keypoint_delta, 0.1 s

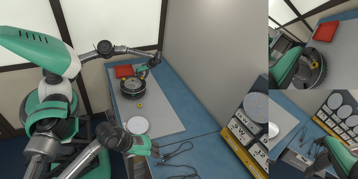R 14 588 288, 0 100 0, 96 0 27, 96, tips 15 -12 123, 21 106 124, 4 106 125, -13 107 122, -28 104 102. L 52 694 910, -1 100 1, 91 1 -42, 17, tips 15 -31 124, 24 -63 125, 6 -64 125, -10 -43 56, -22 -41 51. Base. Camera 1605, -1 67 74, 100 1 0

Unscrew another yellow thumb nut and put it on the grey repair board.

R500500500t500500500 L500500501488500505514500493t500492498i499504499m500503499r500500500l500500500 B500500500
